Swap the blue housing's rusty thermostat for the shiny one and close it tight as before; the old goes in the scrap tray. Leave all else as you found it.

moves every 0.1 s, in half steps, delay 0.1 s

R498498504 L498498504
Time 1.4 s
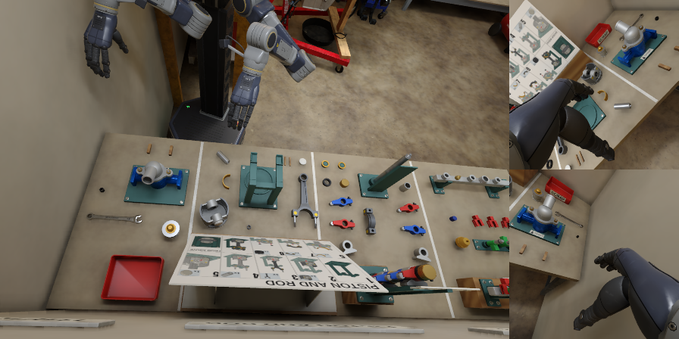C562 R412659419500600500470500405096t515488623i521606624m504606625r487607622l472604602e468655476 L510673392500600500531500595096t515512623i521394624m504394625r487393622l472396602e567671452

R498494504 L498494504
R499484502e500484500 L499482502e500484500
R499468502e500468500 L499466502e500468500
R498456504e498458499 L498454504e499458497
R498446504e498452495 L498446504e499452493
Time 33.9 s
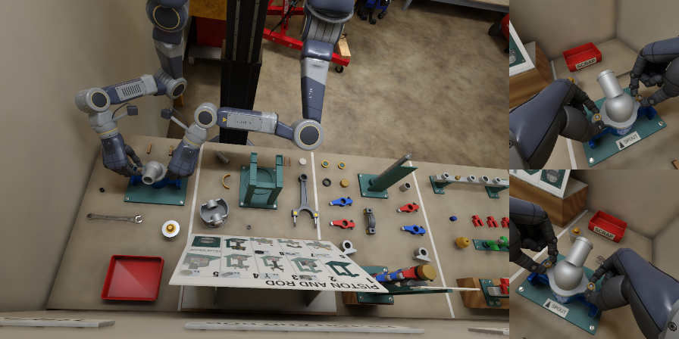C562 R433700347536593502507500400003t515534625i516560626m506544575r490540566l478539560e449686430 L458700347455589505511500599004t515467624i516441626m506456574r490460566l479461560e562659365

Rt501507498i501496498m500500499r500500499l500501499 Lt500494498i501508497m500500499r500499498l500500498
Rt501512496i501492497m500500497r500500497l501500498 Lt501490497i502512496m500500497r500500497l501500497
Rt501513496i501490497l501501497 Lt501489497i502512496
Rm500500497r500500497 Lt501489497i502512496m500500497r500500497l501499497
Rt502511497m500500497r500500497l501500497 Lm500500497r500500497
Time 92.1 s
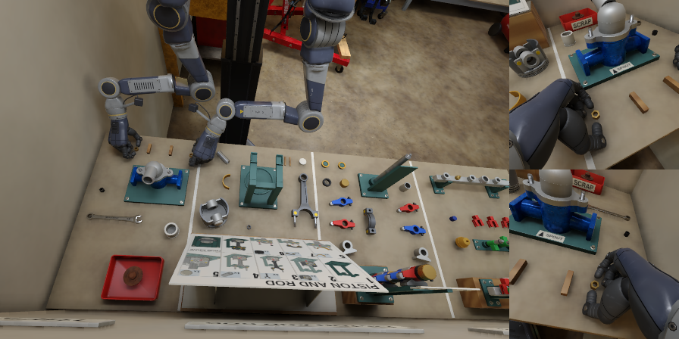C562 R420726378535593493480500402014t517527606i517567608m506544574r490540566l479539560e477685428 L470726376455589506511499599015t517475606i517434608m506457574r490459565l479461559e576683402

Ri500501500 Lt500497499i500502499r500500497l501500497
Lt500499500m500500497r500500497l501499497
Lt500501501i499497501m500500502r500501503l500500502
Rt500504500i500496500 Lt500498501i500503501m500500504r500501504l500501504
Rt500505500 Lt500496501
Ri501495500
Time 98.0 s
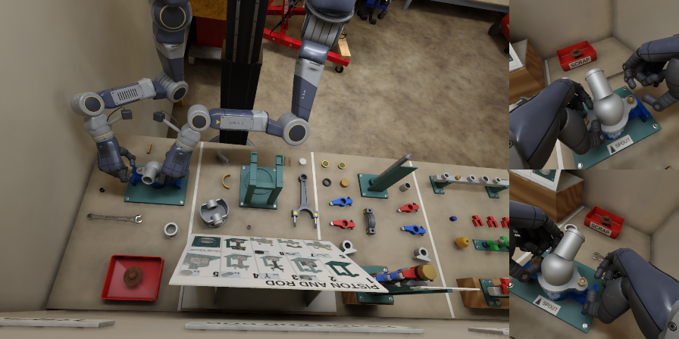C562 R430704344536593502506500400011t518529606i517565608m506544574r490540565l478539559e450686426 L452704344455589505511500599011t517471606i518435608m507457574r490460565l478461559e557671378

R571496515 L570498503t501500500e558520522
R550496543 L553500528e535522528
R514500545t509497503 L504498542t497498499
R452500521t505499501 L452498530t499499500
R434500490 L434500499
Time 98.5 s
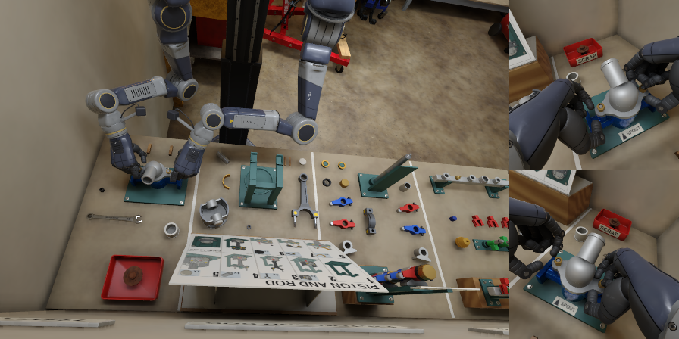C562 R436703350535593502506500400011t516529606i517565608m506544574r490540566l479539560e459687429 L460704350455589505511500599010t517471606i518435608m507457574r490460566l478461559e564674382

R452504461t501500500 L443498475i500500501
R503502462 L494502462
R558498486 L554498475e550510507
R572496517 L574496503t501500500e557520524
R552496543 L557498530t497498498e536522531
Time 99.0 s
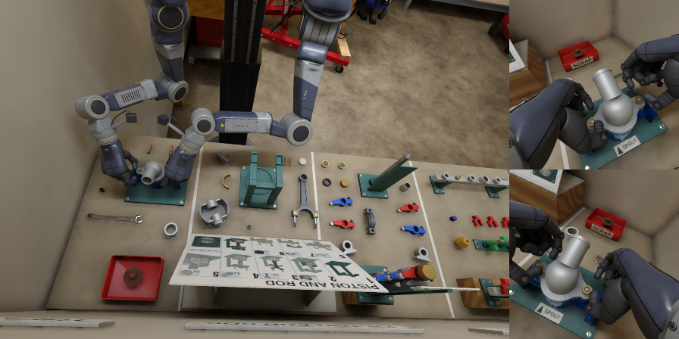C562 R433704344535594501505500400010t510530604i517565608m506544574r490540566l479539560e452687426 L456704345455589506512500599013t521474609i518435608m507457574r490460566l478461559e560672379

R514500545t509499503 L505498540e495508511
R447500521t503500501 L450500529e450486480
R432502489t501500500 L432500498e442474469
R452504461 L449500473e464476473
R508502461 L501502462e505492489
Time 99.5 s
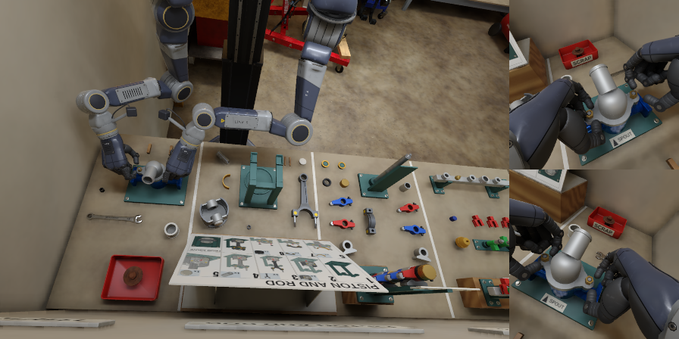C562 R430704347535593502506500400011t518529607i517566608m506544574r490540566l479539560e454687427 L453704348455589505511500599011t517471606i517434608m507457574r490460566l478461559e558672379

R561498485 L557498474e549514513
R572494517 L573496505t501499500e556524527
R552496543 L556498532e536522531
R516500545t509499502 L505498540t497497499
R449500522t504500501 L451500527t499499500
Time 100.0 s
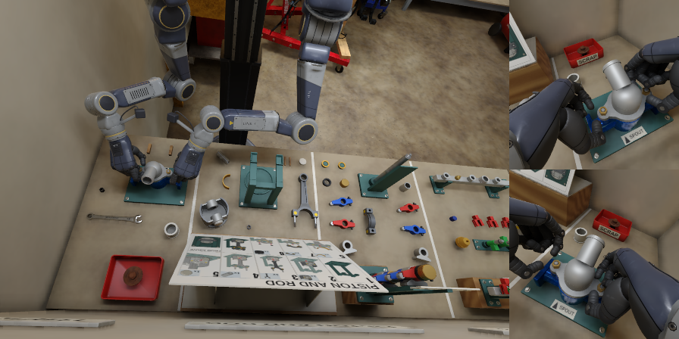C562 R438704350535593502506500400011t517529606i517566608m506544574r490540566l479539560e459687429 L461704349454589505511500599011t517471606i518435608m507457574r490460566l478461559e564674383

R432502489t501500500 L431500500
R449502459 L445498475
R499502462 L497502461
R559498484 L554500475e549510509
R574494516 L573496505e557520524
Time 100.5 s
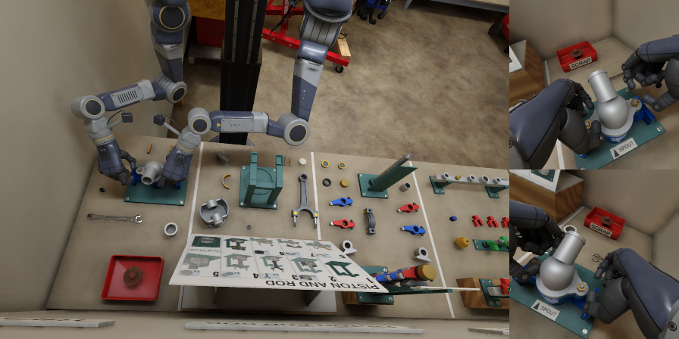C562 R431705344536593502506500400011t517529606i517565608m506544574r490540566l479539560e450686425 L453704344455589506512500599012t518473608i518435608m507457574r490460566l478461559e557671378

R551496545 L557496530t497497498e536522531
R515498547t512497503 L507496541t498497498e495508511
R454498522 L454500531t500499499e452486481
R434502490t501500500 L434500499
R450506460 L444500473t500501500
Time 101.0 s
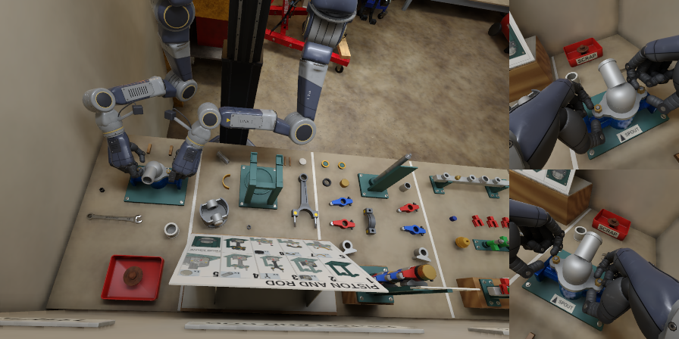C562 R434703349535593502507499400012t519529607i518567609m506544574r490540566l479539560e457687428 L458704349455589504510500599011t517470606i517433608m507457574r490460566l478461559e561673381

R501504461 L494504462
R558498486 L554498475
R574494518 L573496505e557522525
R554494544 L557496530t497497498
R517498546t512496504 L507496541t497497498
